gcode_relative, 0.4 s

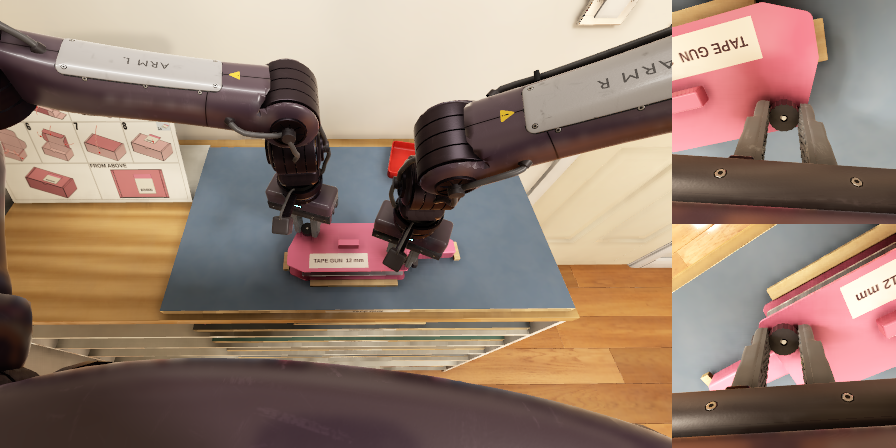R 385 -85 81, 0 0 -100, 31 95 0, 24. L 428 94 81, 0 0 -100, 21 98 0, 24. Base. Camera 126 7 585, 53 5 -85, 10 -99 0

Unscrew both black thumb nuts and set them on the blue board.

T1 G91 G1 X-0.8 Y0.2 Z0.5 A0.0 B-0.4 C1.6 S35.6
T2 G91 G1 X0.2 Y-0.3 Z0.5 A0.2 B0.0 C1.7 S34.9
